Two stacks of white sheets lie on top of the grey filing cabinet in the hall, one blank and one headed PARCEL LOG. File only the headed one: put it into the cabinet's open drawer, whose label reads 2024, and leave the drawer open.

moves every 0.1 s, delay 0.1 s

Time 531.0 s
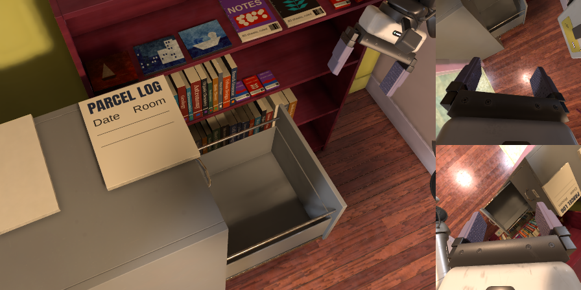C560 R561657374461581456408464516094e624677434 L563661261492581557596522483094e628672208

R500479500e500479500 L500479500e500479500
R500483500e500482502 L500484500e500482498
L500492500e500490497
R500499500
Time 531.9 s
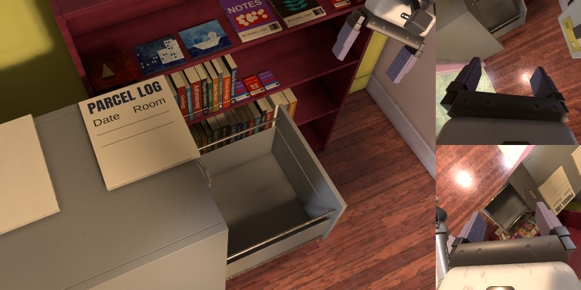C560 R561649374461581456408464516094e624667434 L563653261492581557596522483094e628662207

B500503524
B500505542
B500507556
B500508564
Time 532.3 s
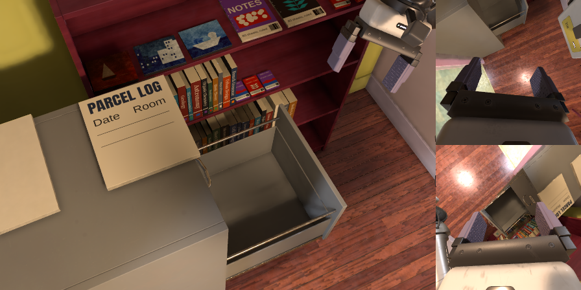C560 R556649363465581453407464508094e612667427 L568653251487581557597522491094e640662202

B501508566
B502508561
B501506551
B501504536
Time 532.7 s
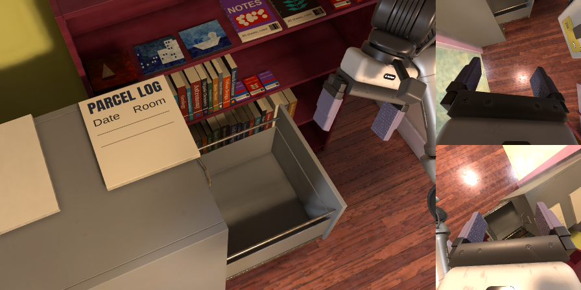C560 R550649341473581448407464493094e596667415 L581653232477581554597522508094e657662196

B501502517
hold
hold
hold
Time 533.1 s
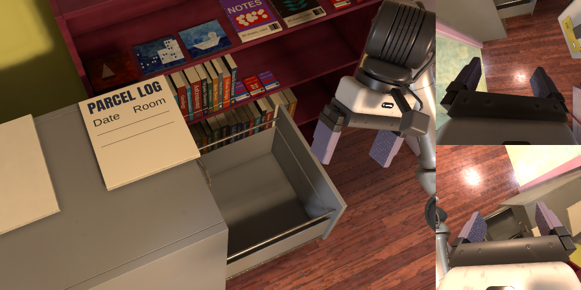C560 R548650332476581446408464487094e590667409 L586653225474581552597522514094e665662194

hold
hold
R497501501500502499460
R494503503499505498460
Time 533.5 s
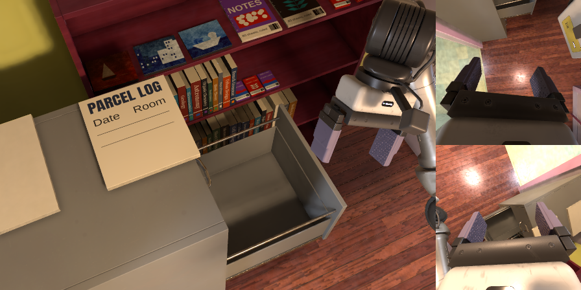C560 R548649332476581446408464487094e590667409 L586653225474581552597522514094e665662195

R488505506498509496460
R482508509497513494500
R476511511495519491500
R471513514494523489500
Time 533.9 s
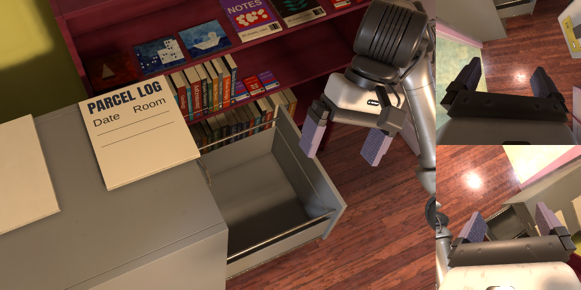C560 R544652334474581447405469499094e590668410 L586653225474581552597522514094e665662194

R467515516494526488500
R466516517494527488462
R466516517494527488500
R465516517494527488500
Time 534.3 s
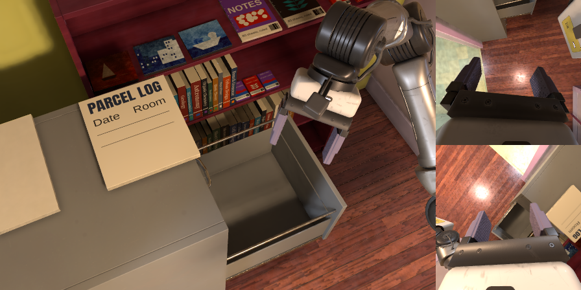C560 R530658341469581449408487536070e589670411 L586653225474581552597522514094e665662194

R465516517494527488500
R465516517494527488500
R465516517493527488500
R465517517493528489500
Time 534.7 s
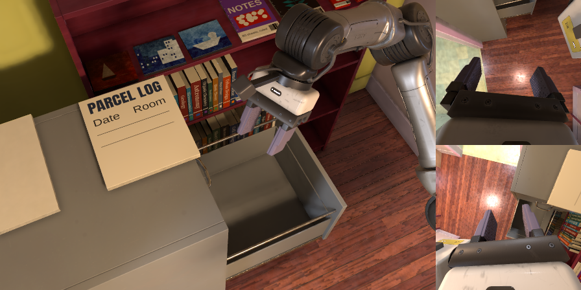C560 R516665348465582455428508569050e588669410 L586653225474581552597522514094e665662194

R465516517493528490500
R464516517492527490500
R464516517491527490500
R464517517491527491500
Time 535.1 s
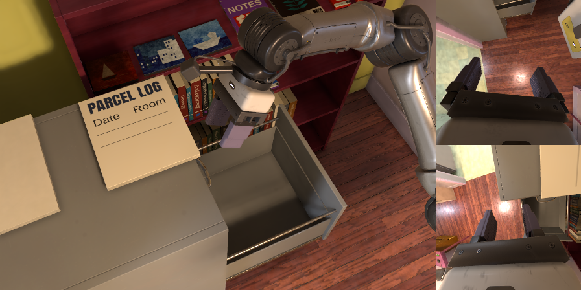C560 R499672356461583461469528591050e584667405 L586653225474581552597522514094e665662194

R464516518491528492500
R464516518491528492500
R464516518491528492500
R464517517490528493500
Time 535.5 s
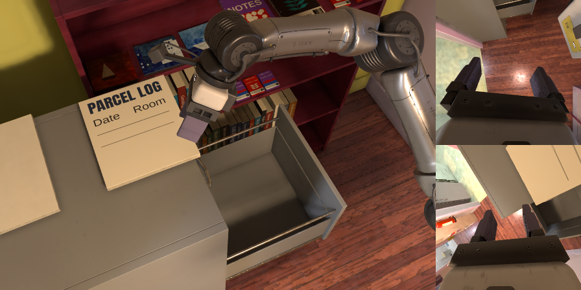C560 R483679364457584466511542590050e577666400 L586653225474581552597522514094e665662194

R464517517490528493500
R464517518490528493500
R464518518491527493500
R465520517491526493500
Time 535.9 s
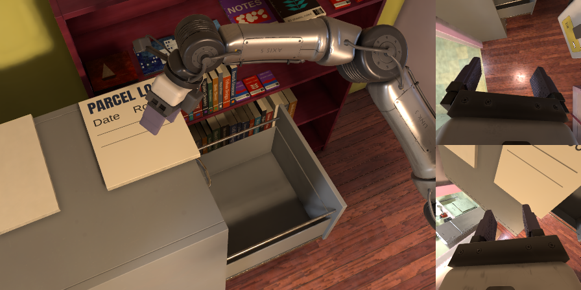C560 R468687372453584472550551570050e567668392 L586653225474581552597522514094e665662194

R466524516492523494500
R469527515493520495500
R473529513494515497500
R478528511495511498500
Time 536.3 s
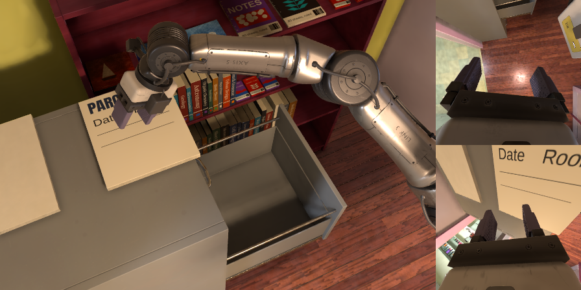C560 R454697379453585478573552544050e555676384 L586653225474581552597522514094e665662194

R484521508497507499500
R490512505498504500500
R495505502499502500500
hold
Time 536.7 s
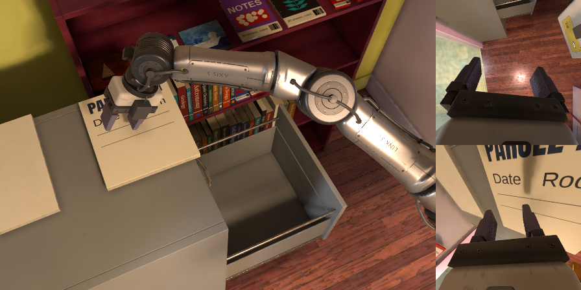C560 R449704382452585478577553535050e551680382 L586653225474581552597522514094e665662194

hold
hold
hold
R500502500
R500505500
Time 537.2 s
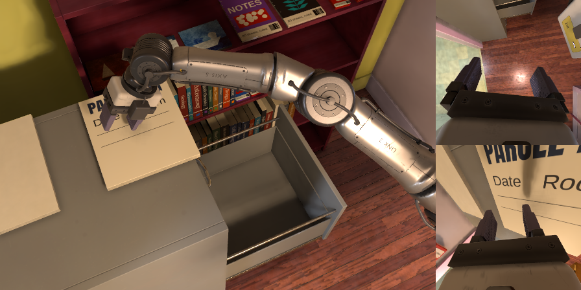C560 R448705382452585478578553534050e550681382 L586653225474581552597522514094e665662194

R500507500
R500506500
R500505500
R500506500
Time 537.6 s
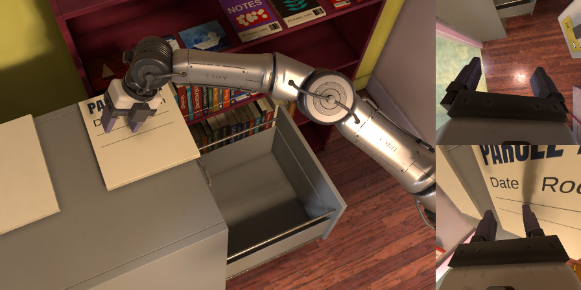C560 R448707382452585478578553534050e551681383 L586653225474581552597522514094e665662194

R500506500
R500506500
R500506500
R500507500
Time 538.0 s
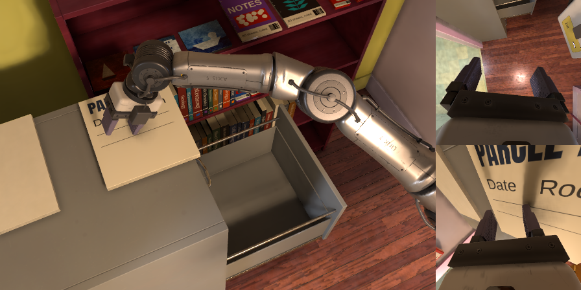C560 R448709382452585478578553534050e551681384 L586653225474581552597522514094e665662194

R500500500
hold
hold
hold
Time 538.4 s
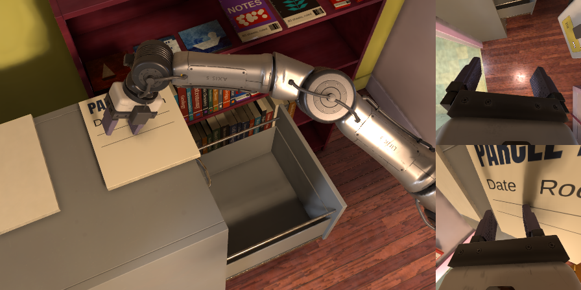C560 R448709382452585479578553534050e551681384 L586653225474581552597522514094e665662194

hold
hold
R501501501
R505503503
R511506505
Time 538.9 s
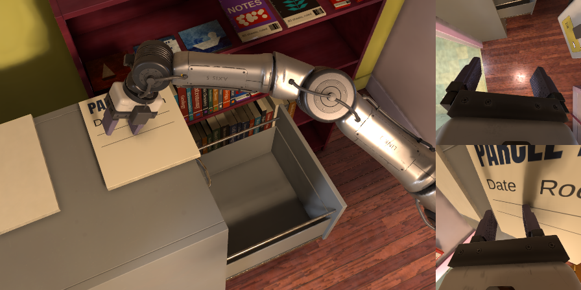C560 R449709382451585478577553534050e552681385 L586652225474581552597522514094e665662195

R518509508
R522512510
R521513510
R516513507
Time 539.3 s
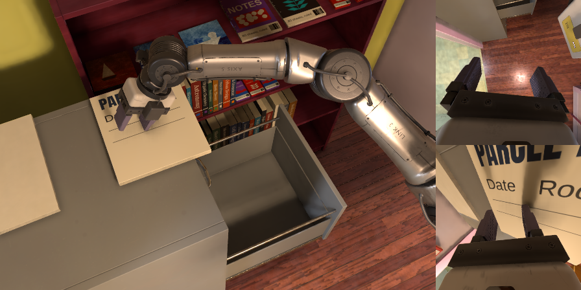C560 R455709385451584478577554534048e559678392 L586652225474581552597522514094e665662194

R510513504
hold
hold
hold
R502501500
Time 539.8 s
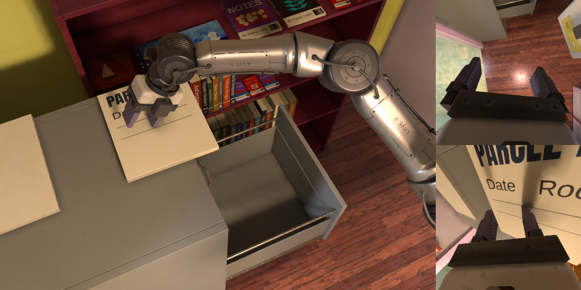C560 R458709386451584478577554534048e563677396 L586653225474581552597522514094e665662194

R504498502500500500500
R510492506498499505500
R518485511495498510500
R527485515493498514500e543494535
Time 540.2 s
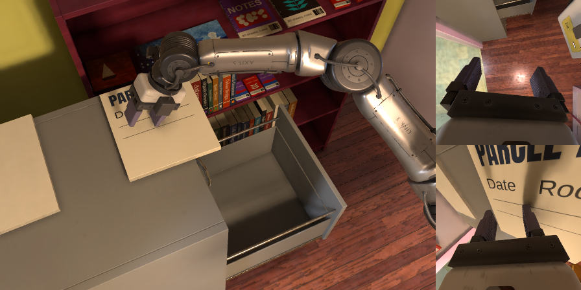C560 R461708387449583477576555534050e565676398 L586653225474581552597522514094e665662195

R533492517492498516500e551494535
R536496519491497516500e554503537
R536496520491497517500
R536495520491497517500
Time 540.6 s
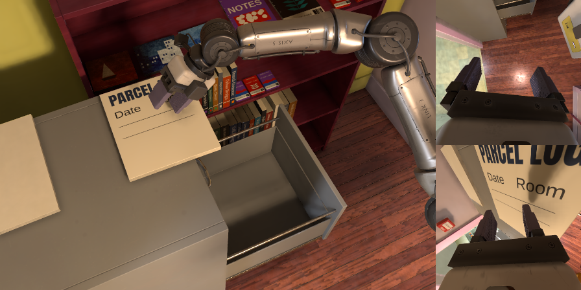C560 R474704394434567467560574529050e586675413 L586653225474581552597522514094e665662195

R535497519491497517500
R531501517491498517500
R526506514491498517500
R517516510490498517500
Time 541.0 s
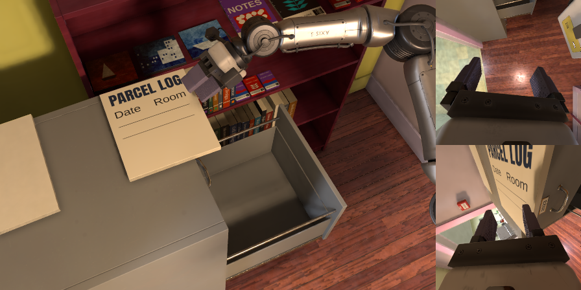C560 R490703403419540456535592519050e610693429 L586653225474581552597522514094e665662194

R509524505490498517500
R504527501491499516500
R500525499491499514500
R491518494493499510500
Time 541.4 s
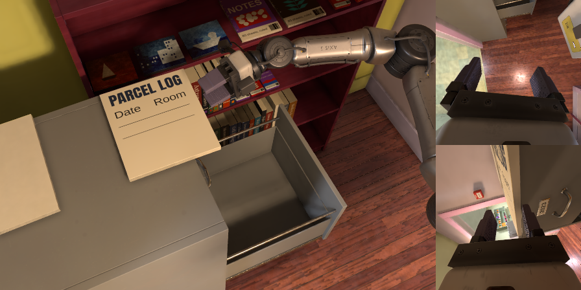C560 R493712405414516451514599508050e614713435 L586653225474581552597522514094e665662194

R481510489496499507500
R475503486498500504500
R475501486499501502500
R480500488499501501500
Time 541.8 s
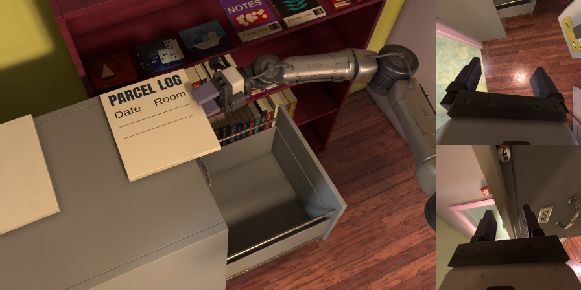C560 R487717401414503449503600501050e607727434 L586653225474581552597522514094e665662194

R485500492
R492500496500500501500
hold
R500501500500500500500
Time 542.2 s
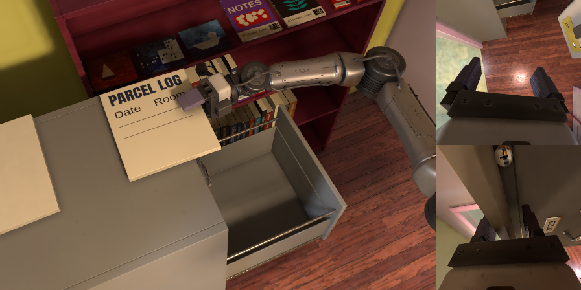C560 R480717397413501450501600500050e600727433 L586653225474581552597522514094e665662194

hold
R500500500500500500460
R500497500500500500460
R500495500500500500460
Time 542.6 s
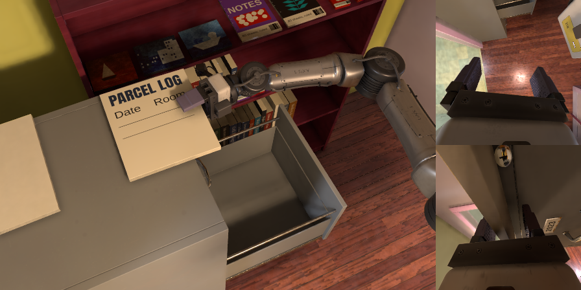C560 R480717397413501450501600500050e600728433 L586653225474581552597522514094e665662194

R500497500500500500460
R500499500500500500461
hold
hold
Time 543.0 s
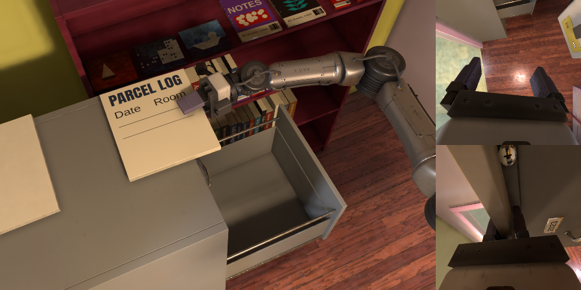C560 R480716397413501450501600500016e600727433 L586653225474581552597522514094e665662194

hold
hold
hold
R503497501
R507491502501500498500
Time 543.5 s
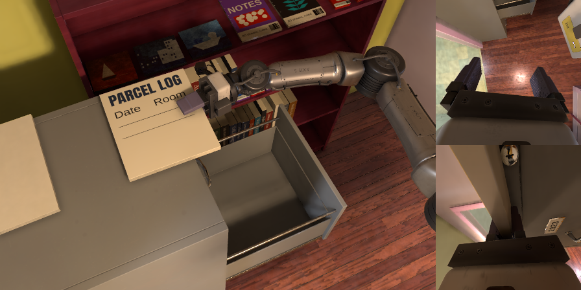C560 R480716397413500450500600500013e600726433 L586653225474581552597522514094e665662194

R516481504503498496500
R525474504505495494500
R535470504507493491500
R541469504509492489500
